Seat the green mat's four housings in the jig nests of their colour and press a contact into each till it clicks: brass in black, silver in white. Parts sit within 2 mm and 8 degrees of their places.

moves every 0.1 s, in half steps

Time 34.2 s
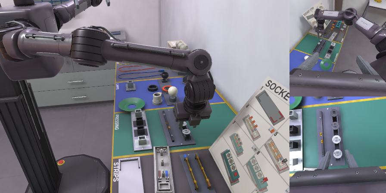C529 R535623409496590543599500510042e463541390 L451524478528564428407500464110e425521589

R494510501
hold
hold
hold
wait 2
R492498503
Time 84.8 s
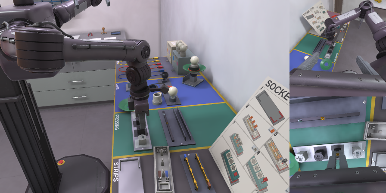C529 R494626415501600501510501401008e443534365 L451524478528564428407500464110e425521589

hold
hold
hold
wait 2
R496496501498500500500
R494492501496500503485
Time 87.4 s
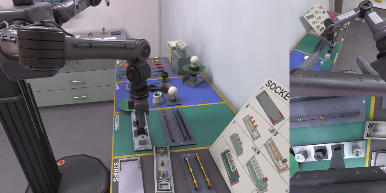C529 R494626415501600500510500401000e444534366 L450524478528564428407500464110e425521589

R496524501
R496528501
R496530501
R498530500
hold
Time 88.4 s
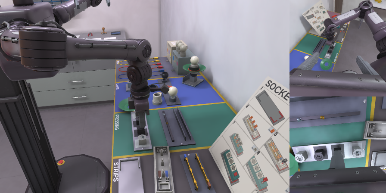C529 R494626415500600499510499401000e445534367 L451524478528564428407500464110e425521589

R522482513
R540490520
R559496527e546486552
R576498533
R578498535
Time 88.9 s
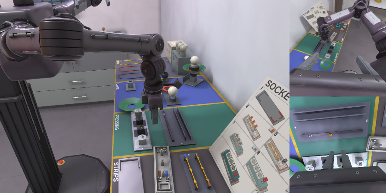C529 R508624421500600500510500401021e454531377 L451524478528564428407500464110e425521589

R565504530
R546516521
R528528514
R511528506
R502522502
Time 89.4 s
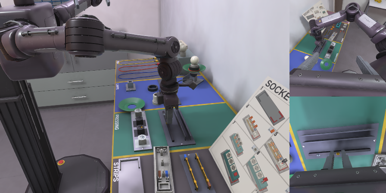C529 R520629427499600500510500401021e462534388 L451524478528564428407500464110e425521589

R498512498
hold
hold
hold
R496498501500510500500
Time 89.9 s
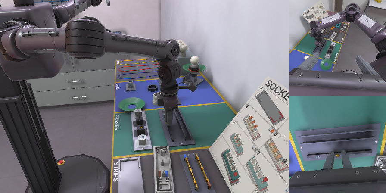C529 R520631426500600500509500400021e462535388 L451524478528564428407500464110e425521589

R494498499500520500500
R494498499500520500500
R494498499500516500500
hold
R496500501500502498500
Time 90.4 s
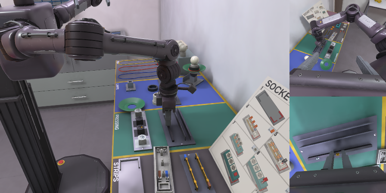C529 R519631426500600500495500400021e461536387 L451524478528564428407500464110e425521589

hold
R498498500500500500487
hold
hold
hold
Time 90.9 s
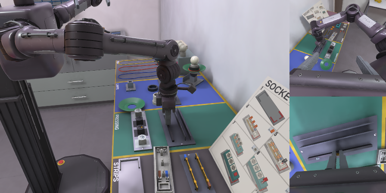C529 R519631426500600500495500400008e461536387 L451524478528564428407500464110e425521589

hold
hold
R498488500
R494478501
R484468504500498498500
R470462505500496498500
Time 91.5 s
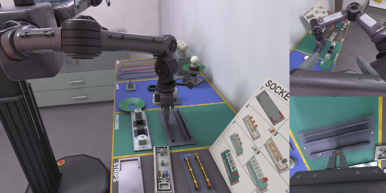C529 R517625426501600500496500400008e460534385 L451524478528564428407500464110e425521589

R451470508499494496500
R433486510499490494500
R421496510501488494500e470494460
R419498512501486494500
R433500512501488494500
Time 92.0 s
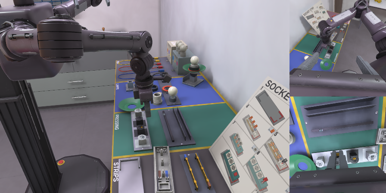C529 R498623429507600501507500400008e452532374 L451524478528564428407500464110e425521589

R451502510499492496500
R470506505500496498500
R486508502
R494506501
hold
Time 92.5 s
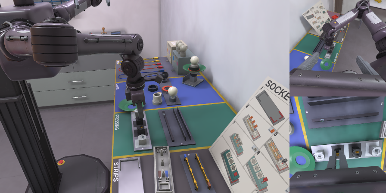C529 R493624430509600501510500400008e449533371 L451524478528564428407500464110e425521589

hold
hold
R496502499494500499500
R498504498488500498500
R498504500
R498504500
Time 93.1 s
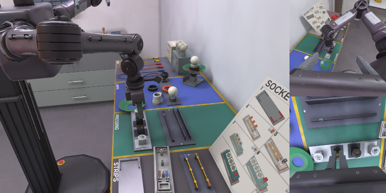C529 R493625430509599495510495401008e451533373 L451524478528564428407500464110e425521589

R496502501498500500500
R494500503
R494500503502500502500
R498500500505500505500
R500500500505500509500
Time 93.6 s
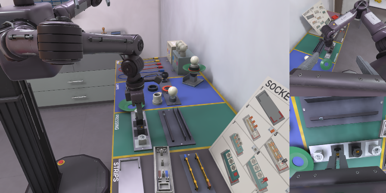C529 R492626430507600496510496401008e451533373 L451524478528564428407500464110e425521589

R500500502506500511500
hold
hold
hold
hold
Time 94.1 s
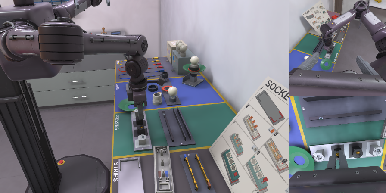C529 R493626430502600499510499400008e452533374 L451524478528564428407500464110e425521589

R498498500
hold
hold
R498498500500500500507
hold
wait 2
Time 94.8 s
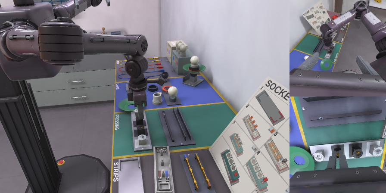C529 R493626430502600499510499400012e452533374 L451524478528564428407500464110e425521589

hold
hold
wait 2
R496496501500500502500e503492504
R494492501503498504485e500490502
R496494501e500492502
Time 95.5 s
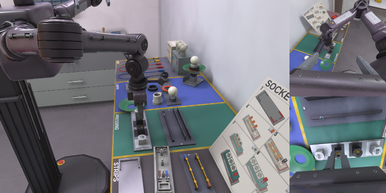C529 R492625430500600500511500401015e452532374 L451524478528564428407500464110e425521589

hold
R498498500
hold
hold
hold
R498500500
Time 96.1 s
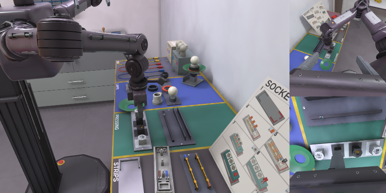C529 R492625430500600500511500401000e451532374 L451524478528564428407500464110e425521589

R498504500
R498506500
R498504500
R498508500
R498512500
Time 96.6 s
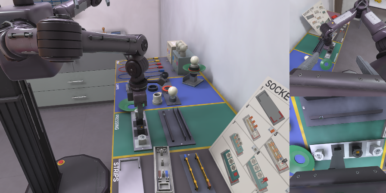C529 R492626430501600500511500401000e452532374 L450524478528564428407500464110e425521589

R498514500
R498518500
R498522500
R498524500
R498528500
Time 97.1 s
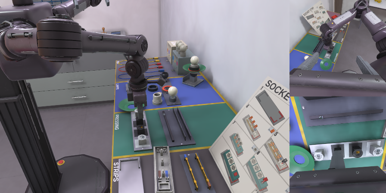C529 R492626430501600500511500401000e452532374 L450524478528564428407500464110e425521589

R498528500
R498530500
hold
hold
R498520500
R498510500
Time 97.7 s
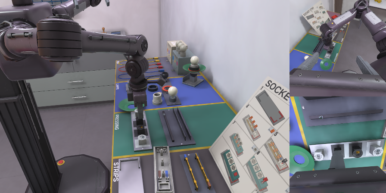C529 R492626430500600500511500401000e452532375 L450524478528564428407500464110e425521589

R500496502
R507484505500500500521
R522484513
R538490522502496498500
R557496532500492498500
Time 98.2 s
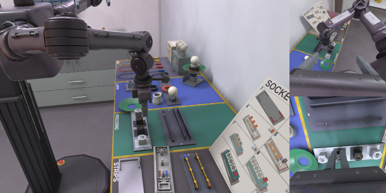C529 R498624433500600500512500401019e455531378 L451524478528564428407500464110e425521589

R573498537500492500500
R575500537500494500500e542496573
R566504532500494498500
R546516523500494498500
R526528514
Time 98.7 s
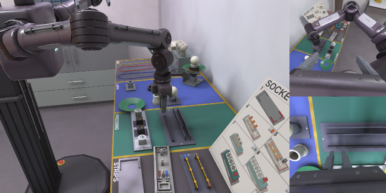C529 R516626442500600500519500402021e464531395 L451524478528564428407500464110e425521589

R511528506
R502522502
hold
R498502500
hold
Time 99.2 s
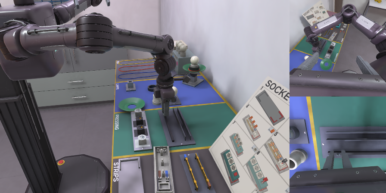C529 R518630443500600500519500402021e466534397 L451524478528564428407500464110e425521589

hold
hold
R498500498500500500487
hold
hold
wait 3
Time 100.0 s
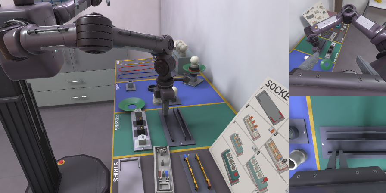C529 R518631443500600500519500402008e466534397 L451524478528564428407500464110e425521589

R496488501
R494478501
R484466500
R470462503502502498500
R452472505501506494500
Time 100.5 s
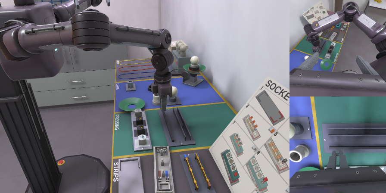C529 R516625443500600500519500402008e464531394 L451524478528564428407500464110e425521589

R434486504501506494500
R422494506501506494500
R420498506501508494500e481498469
R434500506501506494500
R450502506501504496500
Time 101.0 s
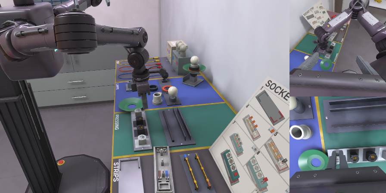C529 R496623445508600501512500401008e458530382 L451524478528564428407500464110e425521589

R468506505
R484510502500502500500
hold
hold
hold
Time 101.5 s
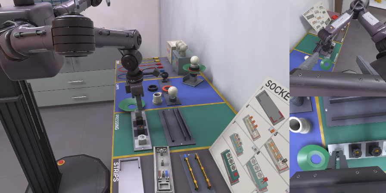C529 R491624445509600501510500401008e457531381 L451524478528564428407500464110e425521589

R498502498494500499500
R497506496488500498500
R498506498490500500500
hold
R496500501
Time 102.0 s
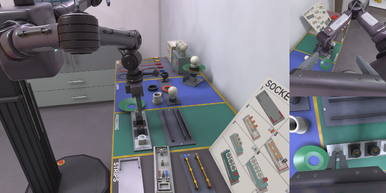C529 R491626445509599495510494401008e459531385 L451524478528564428407500464110e425521589

R494500501
R496500501502500502500e501494504
R498500502503500506500e500490502
R500500500505500509500e501492504
R500500500506500511500
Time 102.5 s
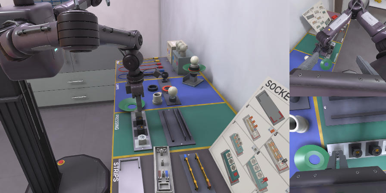C529 R491626445506600496510496401008e459529385 L451524478528564428407500464110e425521589

hold
R498498500502500502500
hold
hold
hold
R498500498500500500507
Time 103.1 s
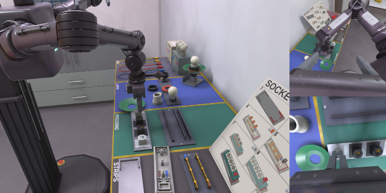C529 R491626445502600499510499401008e459530385 L451524478528564428407500464110e425521589

hold
R498498500
hold
hold
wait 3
R496496499500500502500
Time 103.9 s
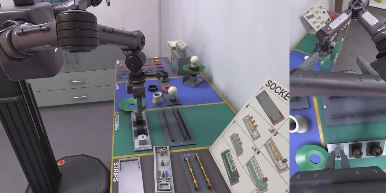C529 R491626445502600499510499401015e459530385 L451524478528564428407500464110e425521589

R494492499501500504485
hold
hold
hold
hold
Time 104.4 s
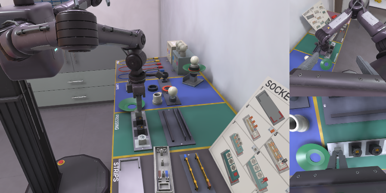C529 R491625445500600500510500401006e459529384 L451524478528564428407500464110e425521589

hold
hold
R498502500
R498504500
R498504500
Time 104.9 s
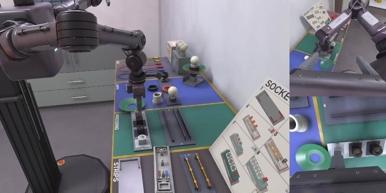C529 R491626445500600500510500401000e459530385 L451524478528564428407500464110e425521589

R498504498
R498508498
R498512498
R498514498
R498518498
R498520498
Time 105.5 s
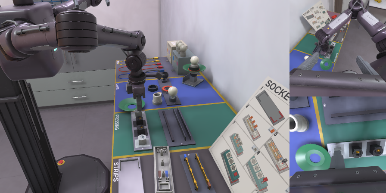C529 R491626445500600500510500401000e459530385 L450524478528564428407500464110e425521589

R498522498
R498526498
R498528498
R498530498
hold
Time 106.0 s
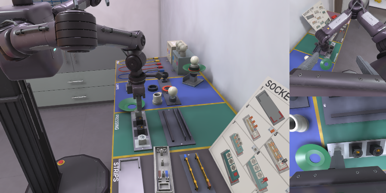C529 R491626445500600499510499401000e459530385 L450524478528564428407500464110e425521589

hold
R498520498e503502504
R498508498
R497482496502500498500
R497452494501500494540
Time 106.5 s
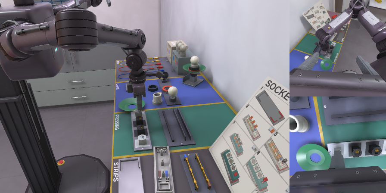C529 R491623445501600500510500401000e459529384 L452524478528564428407500464110e425521589

R494428489502500484540
R491424481504500473540e457460456
R492440473505500465540e448464451
R493460471503500465540e450484449
R497480478502500473532
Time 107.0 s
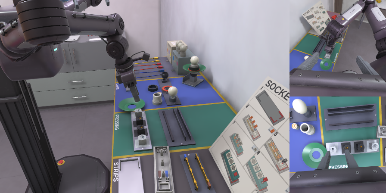C529 R489608439528596503511500401049e446521372 L450524478528564428407500464110e425521589

R500494486501500482500
R499500494500500490500
hold
hold
hold
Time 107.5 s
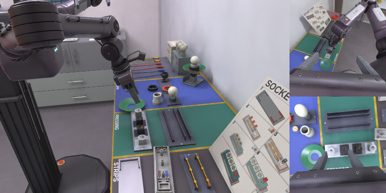C529 R490608437534594503511500401059e443522368 L451524478528564428407500464110e425521589

hold
hold
R498498500
hold
hold
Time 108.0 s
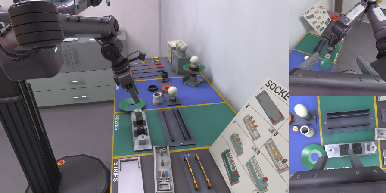C529 R490607437534594503511500401059e443522368 L451524478528564428407500464110e425521589

done
